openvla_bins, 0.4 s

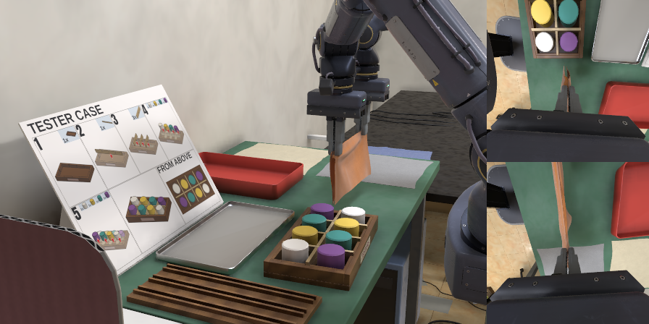R 277 -76 1390, 2 96 28, -89 -12 45, 3. L 191 -27 1229, 2 96 29, -89 -11 44, 3. Base. Camera 472, -2 -96 -28

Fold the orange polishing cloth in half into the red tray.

128 111 123 128 128 128 13 128 111 123 128 128 128 13 128 128 128
